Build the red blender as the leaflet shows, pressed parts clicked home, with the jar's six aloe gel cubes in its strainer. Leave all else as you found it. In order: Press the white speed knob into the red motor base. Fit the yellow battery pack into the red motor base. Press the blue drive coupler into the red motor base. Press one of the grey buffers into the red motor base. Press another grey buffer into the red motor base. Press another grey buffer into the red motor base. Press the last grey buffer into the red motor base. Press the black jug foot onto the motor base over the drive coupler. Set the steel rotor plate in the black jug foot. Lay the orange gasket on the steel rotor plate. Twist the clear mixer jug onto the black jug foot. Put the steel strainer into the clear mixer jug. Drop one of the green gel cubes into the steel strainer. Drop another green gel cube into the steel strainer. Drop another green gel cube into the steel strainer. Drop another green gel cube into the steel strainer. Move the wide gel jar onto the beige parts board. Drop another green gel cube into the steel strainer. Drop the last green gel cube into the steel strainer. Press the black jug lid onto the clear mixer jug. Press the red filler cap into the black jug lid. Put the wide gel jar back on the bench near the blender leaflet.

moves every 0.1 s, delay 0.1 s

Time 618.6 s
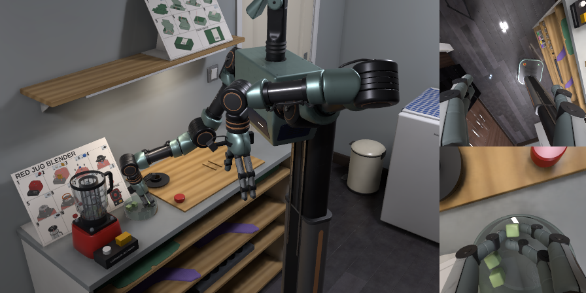C527 R418783663519595524560508420007t500482646i512518646m488494636e480701665 L509662511500600500467500594126t500575645i512426647m488426647e584589489

Rt500505499i500495498
Ri500495498
hold
hold
R499487500500500501500
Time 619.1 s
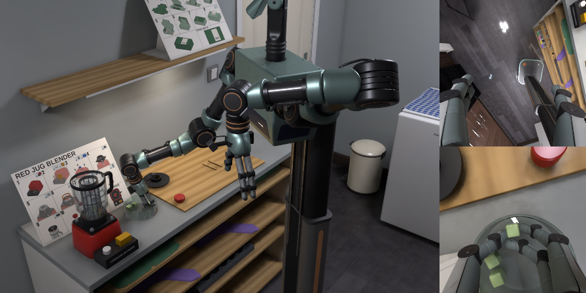C527 R418783663519595524560508420005t500484646i512517646m488494636e480701665 L509662511500600500467500594126t500575645i512426647m488426647e584589489

R497474497498500502500
R493460491495501505500
R488452485493501508500
R484447482492500510500
R483448481493500511500
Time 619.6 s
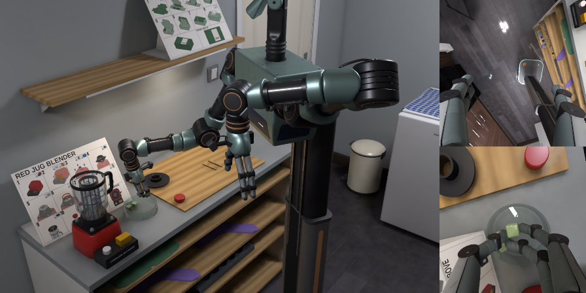C527 R413765658510598517558508419005t500484646i512517646m488494636e484703669 L509662511500600500467500594126t500575645i512426647m488426647e584589489

R484448482494499510500
R484447482494498510500
R485446482493497510500
R487448482493496510500
R487446480493496511500
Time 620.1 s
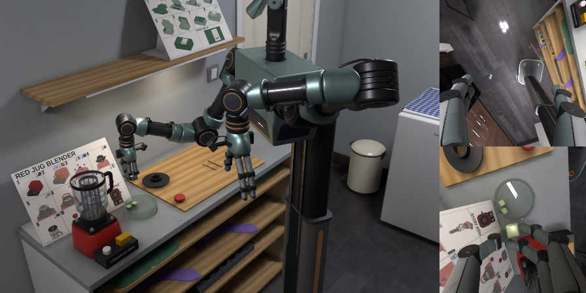C527 R405737647491599504560509420005t500484646i512517646m488494636e482702670 L509662511500600500467500594126t500575645i512426647m488426647e584589489

R488447479493497511500
R488450477493498510500
R485451473493499509500
R481458468493501505500
R477466462494504502500
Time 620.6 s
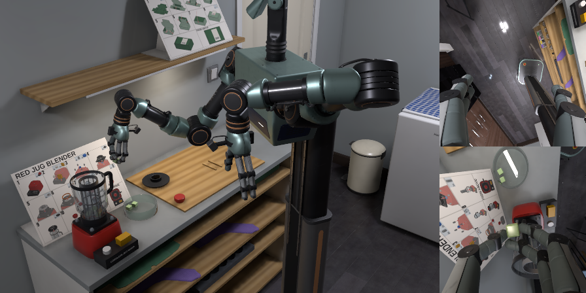C527 R397710634473596491561510421005t500484646i512517646m488494636e476699664 L509662511500600500467500594126t500575645i512426647m488426647e584589489

R472480458496506497500
R470494456498506493500
R472508458499503492500
R476518463500500492500
R483519474500498494500
